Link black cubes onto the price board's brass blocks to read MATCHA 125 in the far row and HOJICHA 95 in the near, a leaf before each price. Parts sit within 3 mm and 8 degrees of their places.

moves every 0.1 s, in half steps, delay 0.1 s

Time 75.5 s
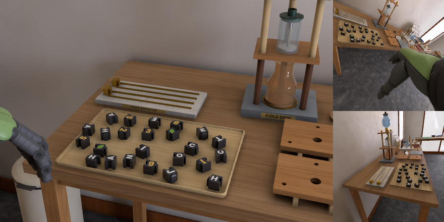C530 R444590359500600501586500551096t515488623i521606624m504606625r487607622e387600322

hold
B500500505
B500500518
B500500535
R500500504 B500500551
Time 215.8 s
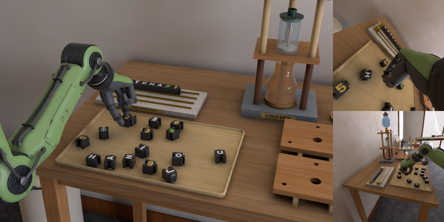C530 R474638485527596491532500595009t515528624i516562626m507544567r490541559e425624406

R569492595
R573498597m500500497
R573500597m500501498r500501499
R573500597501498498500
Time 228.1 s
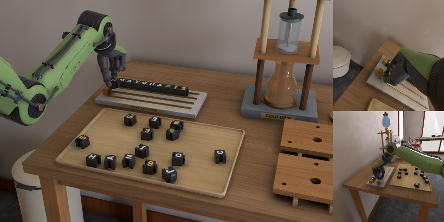C530 R459637533501600499528501596009t515531624i515564625m507544563r490543556e424607446

hold
R500500500
hold
R500500500502502501500
R501502498502504501500
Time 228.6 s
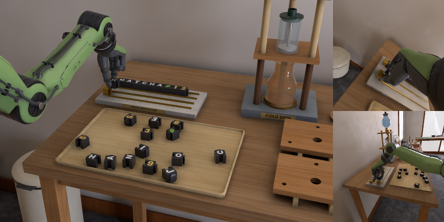C530 R459638534501600500528500596009t515531624i515564625m507545563r489543555e424607446

R500506497
R501508498
R500510500
R500510500
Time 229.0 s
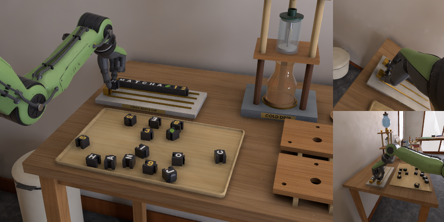C530 R459639533500600500529500596009t515531624i515564625m507545563r489543555e423607446

R498510499
R498510499
R499512502
R499512502
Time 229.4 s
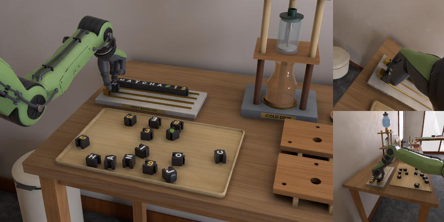C530 R459641533500600500529500596009t515531624i515564625m507545563r489543555e423607445

R500510500
R498508499
R500508500
R500508500t501512497i502488497
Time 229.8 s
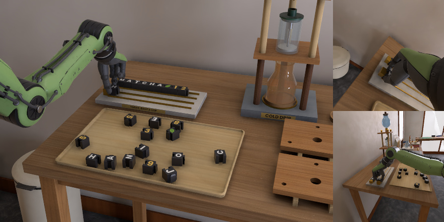C530 R459643533500600500529500596009t515531624i515564625m507545563r489543555e423608445

R500506500t501505499i501495499
Rt500499500i500501500
Rt500498500i500502500
Rt500497500i500503500
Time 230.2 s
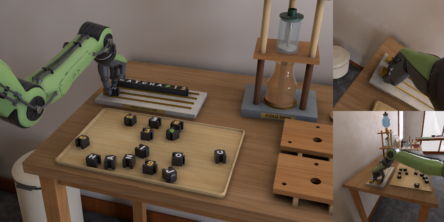C530 R459644533500600500529500596011t515529624i515566625m507545563r489543555e423608445

hold
hold
Rt500498500i500501500m500499505r500498504
Rt500497500i500501500m500498507r500499505
Ri500501500m500498508r500500507
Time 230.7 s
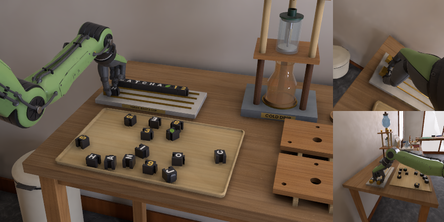C530 R459644533500600500529500596015t515527624i515568625m507544564r489543556e423608445

Ri500501500m499500506r501499506
Rr501499505
Rm500500502r501498503
Rm500500502r500499502
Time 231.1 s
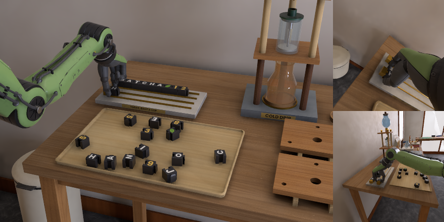C530 R459644534500600500529500596017t515524624i515570625m506543572r490541564e423608445

R500482500
R501462496t501497500i500502500m500501501
R514456473499498494500
R530466442497496488500t500498500
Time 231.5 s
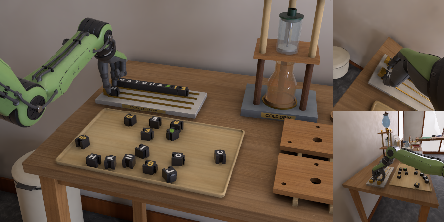C530 R459640533500600500529500596018t515524624i515570625m506543574r490540566e423608445

R543480417495496484500
R551492406494498481500
R552500404492502480500
R552502404492504480500
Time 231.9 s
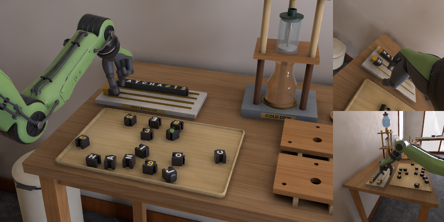C530 R468635517512599497527499596021t515522624i515572625m506544574r490540566e425614435

R553502403492504480500
R553502403492506480500
R553502403492508480500
R552502404492508480500
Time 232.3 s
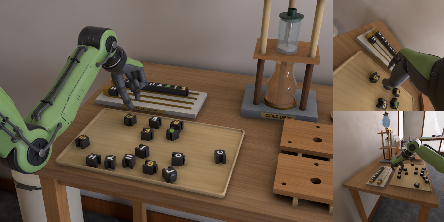C530 R479635496527596492530499595021t515522624i515572625m506544574r490540566e431620419

R552500404492508480500
R553500403492510480500
R555502404490510480500
R554502406490508480500
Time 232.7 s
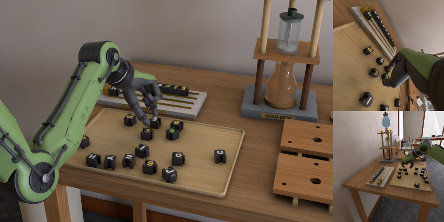C530 R491635475540590485536499593021t515522624i515572625m506544574r490540566e438621399

R547508415491506481500
R540516425493502485500
R530524445495498489500
R521530464496496492500
